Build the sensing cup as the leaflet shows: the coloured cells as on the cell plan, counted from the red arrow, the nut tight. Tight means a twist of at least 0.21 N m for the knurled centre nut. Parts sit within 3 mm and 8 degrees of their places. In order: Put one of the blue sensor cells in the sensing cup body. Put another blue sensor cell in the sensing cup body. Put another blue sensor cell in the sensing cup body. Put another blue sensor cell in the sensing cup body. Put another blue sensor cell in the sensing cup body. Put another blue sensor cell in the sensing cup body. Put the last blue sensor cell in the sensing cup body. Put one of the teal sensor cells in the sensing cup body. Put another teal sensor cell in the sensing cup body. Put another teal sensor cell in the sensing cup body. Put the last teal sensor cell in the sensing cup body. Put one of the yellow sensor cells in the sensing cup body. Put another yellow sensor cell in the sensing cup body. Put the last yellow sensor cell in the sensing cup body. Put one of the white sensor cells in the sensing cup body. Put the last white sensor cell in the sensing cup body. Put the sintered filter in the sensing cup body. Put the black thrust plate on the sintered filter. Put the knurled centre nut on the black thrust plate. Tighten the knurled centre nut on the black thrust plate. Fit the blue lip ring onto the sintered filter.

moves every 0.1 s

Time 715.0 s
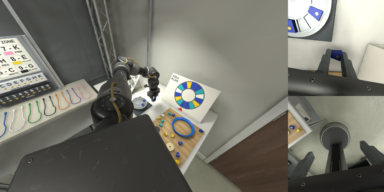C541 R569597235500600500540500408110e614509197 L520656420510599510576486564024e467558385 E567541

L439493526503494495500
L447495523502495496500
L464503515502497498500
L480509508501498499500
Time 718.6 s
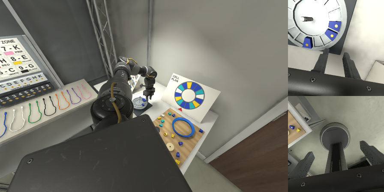C541 R569597235500600500540500408110e614510197 L514659419500600500572500570034e473559386 E567541

L561506463
L560506463
L560505462
L560505462e548506494
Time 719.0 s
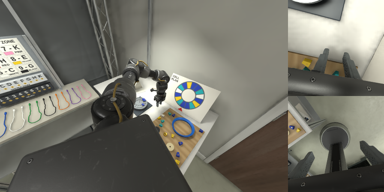C541 R569597235500600500540500408110e614510197 L538661404500600500572500570034e488562385 E567541

L560505463e551506491
L558505465e551506488
L553505468
L541508475
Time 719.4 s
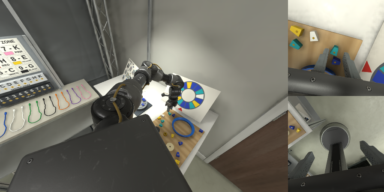C541 R569597235500600500540500408110e614509197 L557663393500600500572500570034e507564381 E567541

L524512485
L509513493
L502508498
hold
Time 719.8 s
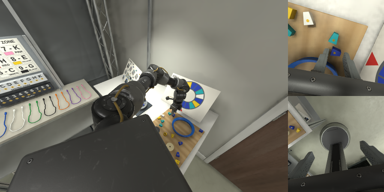C541 R569597235500600500540500408110e614509197 L566668387500600500572500570034e514568378 E567541

hold
hold
L501501499500501500500
L502504498500503500500
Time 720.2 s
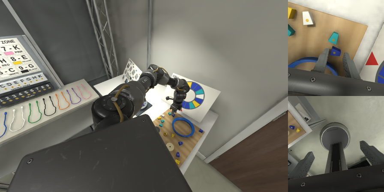C541 R569597235500600500540500408110e614510197 L566667387500600500572500570034e514568378 E567541

L503506497500504500500
L503507497500505500500
L502508499
L501510500
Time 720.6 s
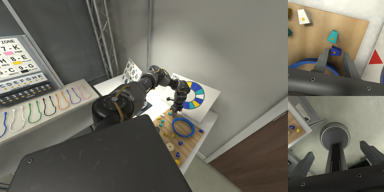C541 R569597235500600500540500408110e614509197 L568670386500600500576500565034e516569377 E567541

L501509500
L500506499500500500483
L500503500
hold
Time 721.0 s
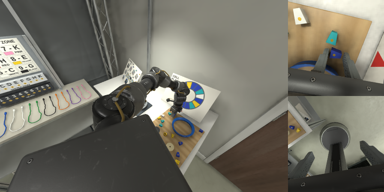C541 R569597235500600500540500408110e614509197 L568673386500600500576500565032e517571377 E567541

hold
hold
hold
L500498499500500500493
L500490500
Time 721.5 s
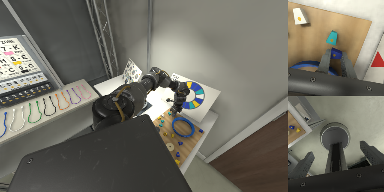C541 R569597235500600500540500408110e614509197 L568673386500600500576500565024e517571377 E567541

L498480500
L486470504
L471466507499500501500
L453473512497499503500
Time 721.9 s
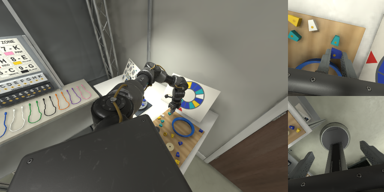C541 R569597235500600500540500408110e614510197 L561662388499600500576501565024e510565381 E567541

L441483515496498504500
L436490517496498504500e449487512
L436492517497499503500
L436491516497499503500
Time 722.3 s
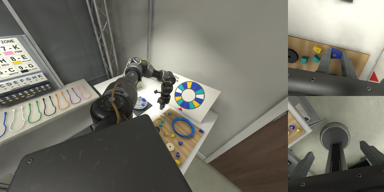C541 R569597235500600500540500408110e614509197 L537657394495600495574507567024e491560385 E567541

L435491516497499504500
L435491517497499504500
L436491517497499504500
L436491517497498503500
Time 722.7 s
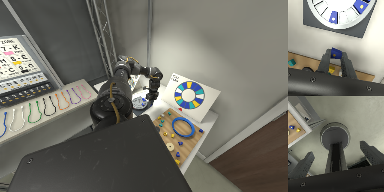C541 R569597235500600500540500408110e614509197 L515654400491599491573512567024e472557386 E567541

L436491516497498503500
L436491517497499504500
L437492516498499504500
L446501514498499503500
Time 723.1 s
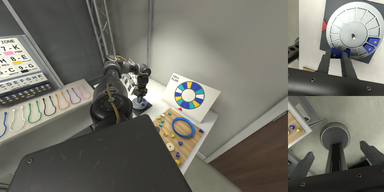C541 R569597235500600500540500408110e614509197 L487651406487598487571518568024e456555383 E567541

L457512511498499502500
L474518507499499502500
L488517503
L498511501
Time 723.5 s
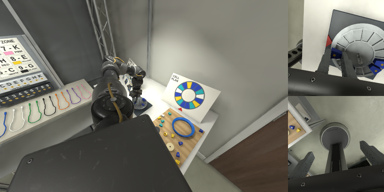C541 R569597235500600500540500408110e614509197 L478657409485598485570521569024e453556382 E567541

hold
hold
hold
hold
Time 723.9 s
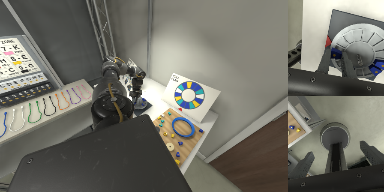C541 R569597235500600500540500408110e614509197 L478657409485598486570521569024e453557382 E567541

L500505500
L500510500
L500512500
L501509500
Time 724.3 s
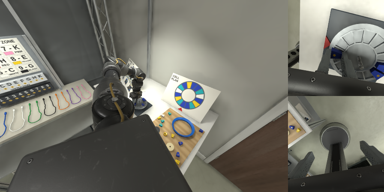C541 R569597235500600500540500408110e614509197 L478661409485598486570521569024e455557382 E567541

L502505501500500499500
L504502503501501498500
L503502503505501495500
L501502501508500492500
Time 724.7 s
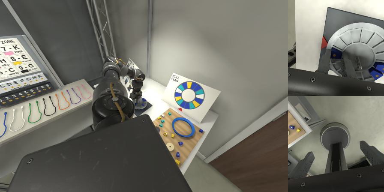C541 R569597235500600500540500408110e614509197 L479662410489599489571516569024e454558382 E567541

L500503500510499489500
L499503499509500489500
L500502499506500493500
L500501500503500497500
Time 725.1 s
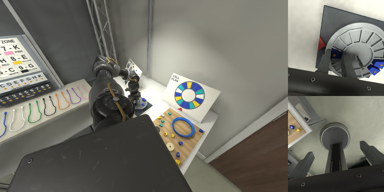C541 R569597235500600500540500408110e614509197 L479663409500600500572500570024e443555378 E567541

hold
hold
hold
L500500500500500500510
L500500500500500500506
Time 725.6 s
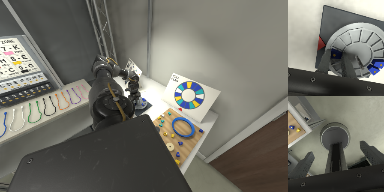C541 R569597235500600500540500408110e614509197 L479663410500600500572500570024e443555378 E567541

hold
hold
hold
hold
L500494499
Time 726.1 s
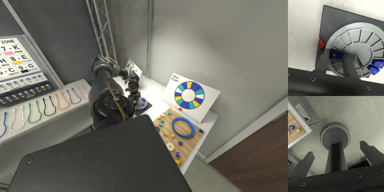C541 R569597235500600500540500408110e614509197 L479663410500600500572500570030e443555378 E567541

L501485498
L510482488500498500504e491498496
L522487470500496500500e497500498
L534495455500494500500e505503502
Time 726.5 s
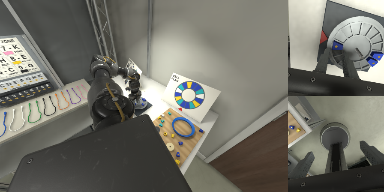C541 R569596235500600500540500408110e614509197 L482658405500600500570500572031e440554377 E567541

L541500448500493500500
L542503446500492500500
L542504445499492500500
L542504446499492500500
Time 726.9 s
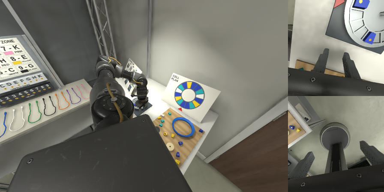C541 R569597235500600500540500408110e614509197 L496658387500600501563499577034e447555380 E567541

L542503446499492500500e546508513
L541503445500492500500e554507512
L542503445500492500500
L542503446499492500500
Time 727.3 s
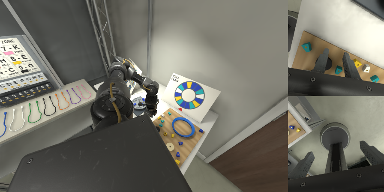C541 R569597235500600500540500408110e614509197 L515660364500600501554499584034e468559385 E567541

L542503446499492500500
L542503445499492500500
L542503445500492500500
L542503445500491500500e580513482
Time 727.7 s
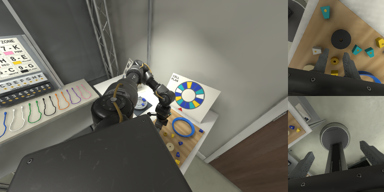C541 R569597235500600500540500408110e614509197 L529661346500600500546500589034e496564384 E567541

L542503445500491500500e579512475
L541503446500492500500e576509469
L542503445500492500500e572510464
L540503448500492500500e564509461
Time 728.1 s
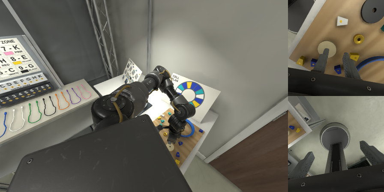C541 R569597235500600500540500408110e614509197 L547663323500600501534500594034e526569373 E567541

L536504452499493500500e556503460
L527507464500495500500e542499468
L516511479500497499500e525501478
L506511491
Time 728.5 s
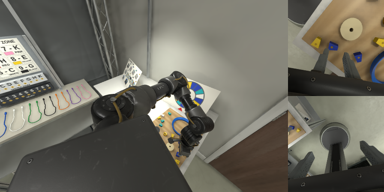C541 R569597235500600500540500408110e614509197 L559665308500600501527500596034e543570360 E567541

hold
L500502500
hold
hold
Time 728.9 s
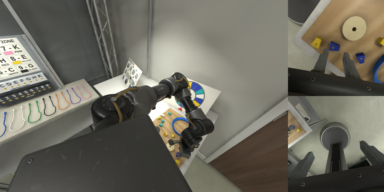C541 R569597235500600500540500408110e614509197 L559667308500600500527500596034e544571359 E567541

hold
hold
L496504499
L493508497500501501500
